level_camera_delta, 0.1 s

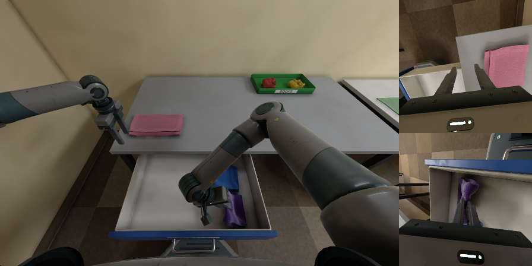R 120 677 172, 55 83 0, -83 55 0, 8. L -360 531 440, 0 100 0, 0 0 100, 56. Base. Head 0 49. Camera 1423, 0 75 66, 100 0 0

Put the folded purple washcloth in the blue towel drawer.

R484518500500500505496 L500500500 B500500500
